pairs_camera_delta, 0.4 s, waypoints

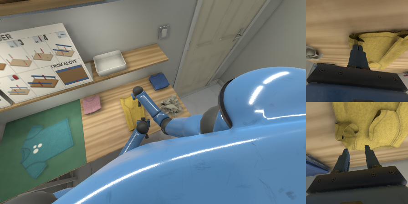R -144 -45 933, -18 13 98, -91 35 -21, 42. L -73 158 845, -5 0 100, -100 8 -5, 2. Base. Camera 856, 0 -49 -87

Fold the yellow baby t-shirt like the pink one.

R: position x=+3 y=+13 z=+25 rotation rx=+0.5 ry=+0.4 rz=-0.2 | L: position x=+0 y=+0 z=+0 grip=-2 | base forward=+0 left=+0 turn_left=+0.0
